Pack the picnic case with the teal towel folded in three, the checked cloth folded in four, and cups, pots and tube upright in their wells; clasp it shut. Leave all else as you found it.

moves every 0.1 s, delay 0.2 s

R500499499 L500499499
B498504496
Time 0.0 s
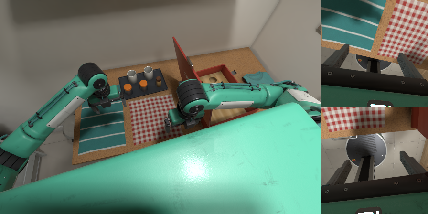C562 R522643303501600499595500530110e610613318 L446652329500600500595500530110e382621265 E483561

B494516485
B490531470
B486544458
B483551452
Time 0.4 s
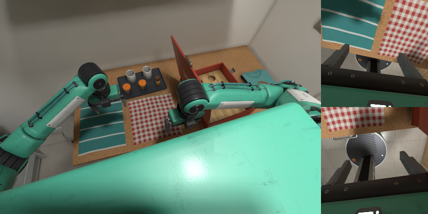C562 R522643302500600499595500530110e608613319 L445652328500600500595500530110e381621263 E483561

B482554449
B484551452
B487541460
B491527473
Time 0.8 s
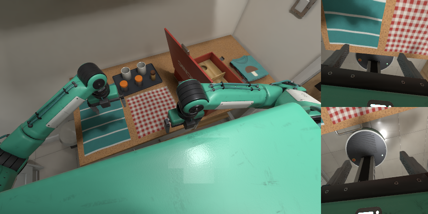C561 R522643303501600499595500530110e610613323 L446652329500600501595499530110e384621265 E483561

B496513488
B500510498
B503518501
B505532501
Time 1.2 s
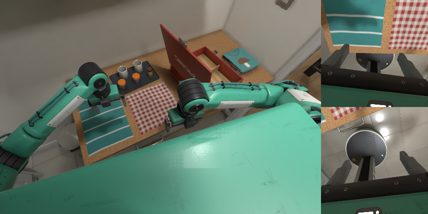C561 R523643304501600499595500530110e611613319 L446652330500600500595499530110e383621266 E483561

B507545502
B508555503
B509561503
B509563502
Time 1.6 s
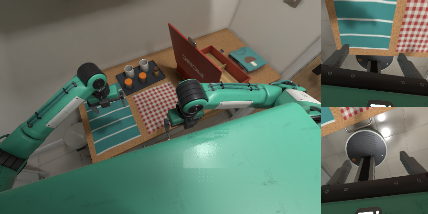C562 R521643303500600499595500530110e610613319 L444652329500600500595500530110e383621265 E483561

B509561502
B509558502
B508550502
B506540501
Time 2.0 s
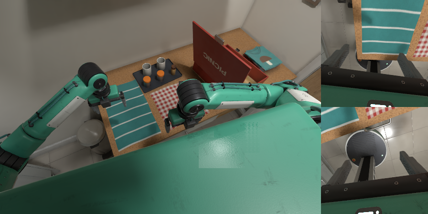C562 R523643303501600499595500530110e613613319 L446652329500600500595500530110e386621265 E483561

B504527501
B502513501
hold
hold
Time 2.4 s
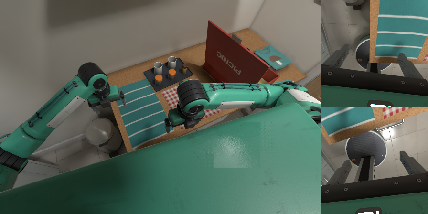C562 R523643303501600499595499530110e613613319 L447652329501600500595499530110e385621265 E483561

hold
hold
hold
hold
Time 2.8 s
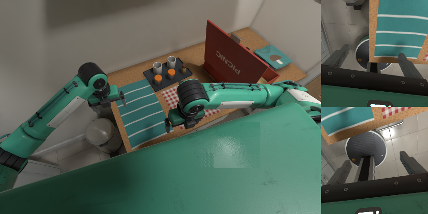C562 R522643303500600499595500530110e609613318 L445652329500600500595500530110e381621265 E483561

hold
hold
R501500499 L501500499
R500504499e500505500 L500504499e500505501
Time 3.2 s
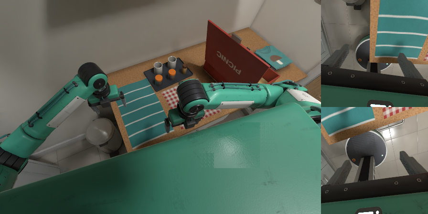C562 R522643303501600499595500530110e610613318 L446652329500600500595500530110e382621265 E483561

R499511499e499512501 L499511499e500511501
R499518499e499518501 L499517499e500518501
R500522499e500521500 L500522499e501522500
R500527499e502523498 L500527499e501524499
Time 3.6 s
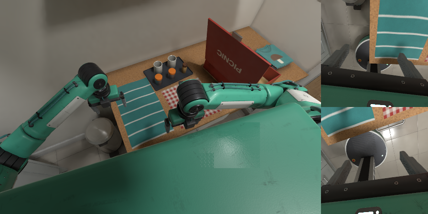C562 R522643303501600499595500530110e610612318 L446652329500600500595500530110e382620265 E483561

R500525499e501523498 L500526499e501523499
R500522498e500521500 L500522499e500521500
R500520498e500520501 L500519498e500521501
R500521499e500521501 L500520498e500521501
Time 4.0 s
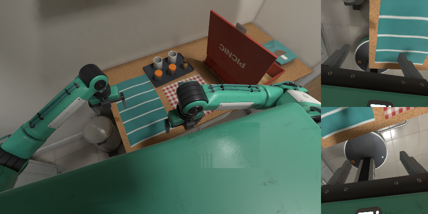C562 R522645303501600499595500530110e610612318 L445654329500600500595500530110e382620264 E483561

R500520499e500521500 L500520499e500521501
R500520499e500521500 L500520499e501521501
R500520499e500521500 L500521499e501521501
R500519499e499521501 L500520499e500521501
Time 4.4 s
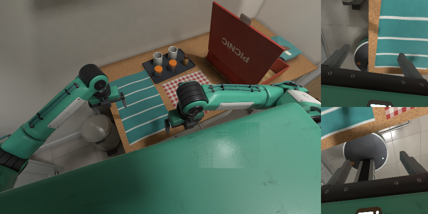C562 R522645303501600499595500530110e610612318 L446653329500600500595500530110e382620264 E483561

R500521499e500521501 L500521499e500521501
R500521499e500522501 L500520499e501522501
R500519499e499521501 L500518499e501521501
R500513499e498520503 L500513499e500519503
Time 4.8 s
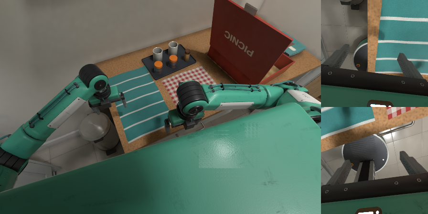C562 R522645303501600499595500530110e610612318 L446654329500600500595500530110e382620264 E483561

R500507499 L500507499
hold
hold
hold
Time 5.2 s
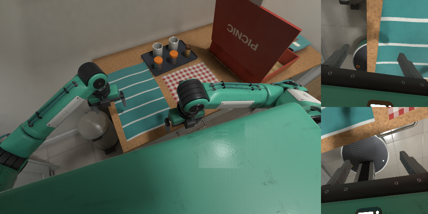C562 R523643303501600499595500530110e610613318 L446651329500600500595500530110e382621265 E483561

hold
hold
E495491
E485471
E475451
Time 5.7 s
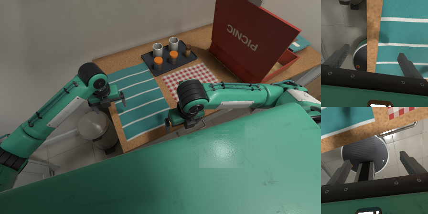C562 R522643303501600499595500530110e610613318 L446652329500600500595500530110e382621265 E483561

E473447
E481462
hold
hold
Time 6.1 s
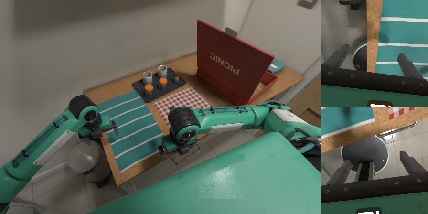C551 R516647303501600499592500539110e601616326 L437655321500600500592500539110e380624251 E477551

hold
hold
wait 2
R493501509500495500496e496488513 L496500508500506500495e494490508
R486502521500490500491e493481519 L493500517500512500490e490480515
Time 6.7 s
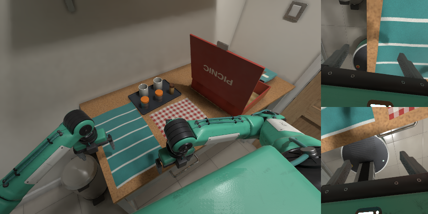C549 R514648302501600499591500541110e599617327 L435656319500600500591500541110e379625248 E476548

R480503533500486500500 L490501523500514499500e493480516
R477504538500483500495 L491502523500515499495
R476504540500481500500 L492501523500516499500
R475504540500480501494 L491500523500516500494
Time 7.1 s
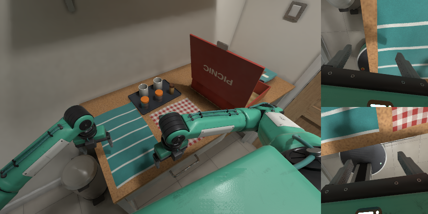C549 R509649310501600499585500552101e597612333 L432657325500600500596500528100e376619253 E476548

R475504541500481501500 L491500523500516500500
R475504540500481500494 L491501523501516500495
R475504540500481500500 L491501523501515499500
R475504540500481501495 L490501523500515499495
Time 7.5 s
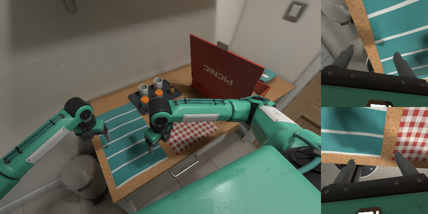C549 R499651328501600498568501574090e589609338 L429658336501600499600499505089e377615259 E476548

R475504541500481501500 L491500523500516500500
R475504541501481500494 L491500523500516500495
R475504540501481500500 L491500523501515500500
R475504540500481501495 L491501523501515500494
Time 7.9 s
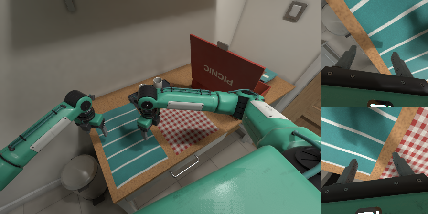C549 R488653345501600497544502590079e580606343 L425658346502600499598498482079e379611265 E476548

R475504540500481501500 L491501523500516500500
R476504540501481500494 L491501523500516500495
R476504541501481500500e466488509 L490500523500515500500
R475504541501480501495 L491500523500515499495
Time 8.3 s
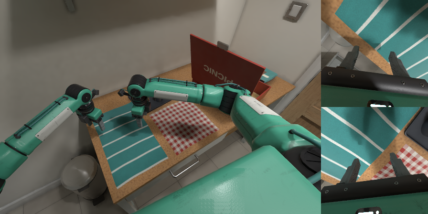C549 R477656363501600497518503598068e568603347 L421659356502600498591498460068e383607271 E476548

R475504541500480501500 L491500523501516499500
R475504540500481500494 L491501523501516500494
R475504540501481500500 L490502522501516500500
R475505539501481501495 L491503522500515500495
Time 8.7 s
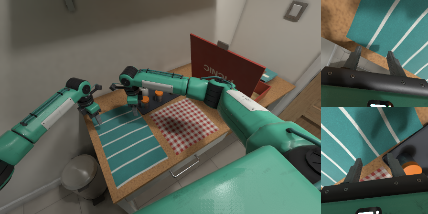C549 R467657380501600497489504599057e553598350 L417659366502600498580497440058e387602278 E476548

R477508537501482501500 L492506521500515500500
R480511533501483500500 L494509519500515500497
R485513524501487500500 L494510515501513500500
R490512515501490500500 L495508511501511500500
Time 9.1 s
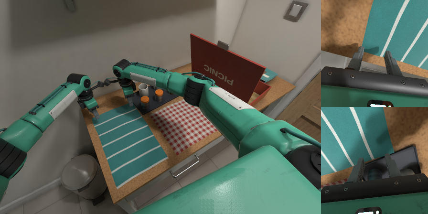C549 R456660398501600496462504593046e533593349 L413661376502600497564496423047e395598285 E476548

R496507507 L497505505
R499502501501498500497
R502499498501500500497
hold
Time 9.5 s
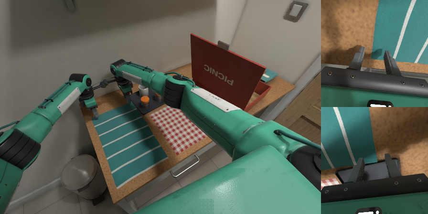C549 R452665406502600496449504586046e516590343 L411665381502600497551496414044e403596290 E476548

hold
hold
hold
hold
R501497496 L501497498
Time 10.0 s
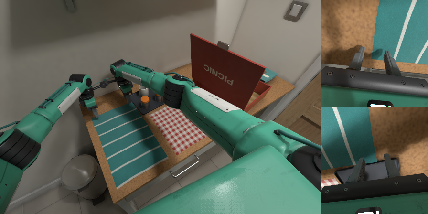C549 R452665406502600497449504586043e517591343 L411665381502600497552497414044e403596290 E476548

R502497495 L501497497
hold
hold
hold
hold
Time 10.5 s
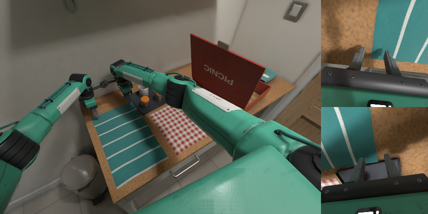C549 R452665405502600497449503586043e518591344 L411665381502600497552497414044e402596290 E476548

R502505499 L500505497
R502510500 L500510496500501500500
R502512499 L500512496
R501510498500500501500 L501510497
R502509497 L501509497
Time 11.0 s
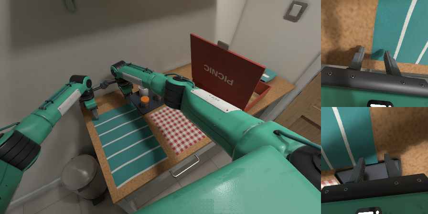C549 R452667406502600497449504586043e516592343 L411667381502600497551496414044e402597290 E476548

R502508498 L501508498
R502504498
L500502498
hold
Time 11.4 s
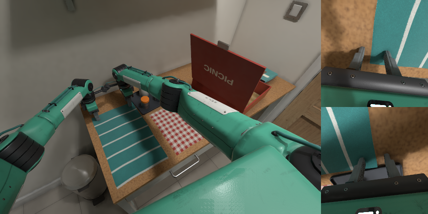C549 R452672406501600497449503586043e513593341 L411672380502600497551496414044e404599290 E476548

hold
hold
R501500498
R501502498
hold
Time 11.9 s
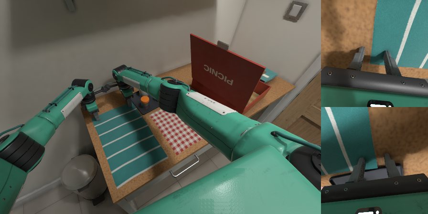C549 R452673406501600497449503586043e512593341 L411672381502600498551497414044e404599290 E476548

hold
R502502496 L501503497
R503503494500500500492 L502503495499500500492
R504503492499500500500 L503503494
